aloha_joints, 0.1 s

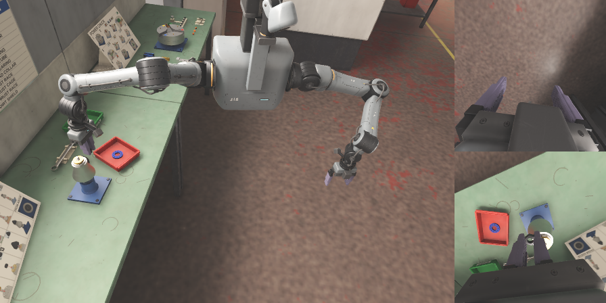R joints 123 17 98 98 67 29 -97, 285 -659 1150, 0 1 -100, 93 -36 -1, 18. L joints -10 81 -11 119 -75 -18 116, 298 444 917, 0 0 -100, 0 -100 0, 94. Torso joints 498. Base. Camera 1147 -259 2043, -68 12 -72, 9 99 8
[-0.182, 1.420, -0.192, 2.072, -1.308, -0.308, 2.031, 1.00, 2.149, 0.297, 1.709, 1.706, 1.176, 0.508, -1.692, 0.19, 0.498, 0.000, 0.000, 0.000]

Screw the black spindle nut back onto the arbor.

[-0.182, 1.420, -0.192, 2.071, -1.308, -0.309, 2.031, 1.00, 2.154, 0.413, 1.733, 1.532, 1.174, 0.546, -1.655, 0.00, 0.499, 0.000, 0.000, 0.000]
